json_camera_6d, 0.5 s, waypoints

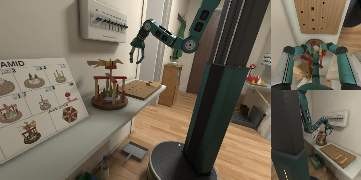R -12 -198 905, -26 94 24, 53 34 -77, 35, tips 0 -26 153, 22 13 152, -23 13 153. Base. Camera 1112, 9 -94 -32
{"arm": {"position": [-0.012, -0.198, 0.905], "rotation": [0.807, 0.071, 0.586, 0.531, 0.344, -0.774], "gripper": 0.035, "thumb": [0.000, -0.026, 0.153], "index": [0.022, 0.013, 0.152], "middle": [-0.023, 0.013, 0.153]}, "base": [0.000, 0.000, 0.000]}

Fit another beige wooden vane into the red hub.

{"arm": {"position": [0.060, -0.163, 1.035], "rotation": [0.959, 0.262, 0.107, 0.010, 0.347, -0.938], "gripper": 0.035, "thumb": [0.000, -0.026, 0.153], "index": [0.023, 0.013, 0.152], "middle": [-0.023, 0.013, 0.153]}, "base": [0.000, 0.000, 0.000]}
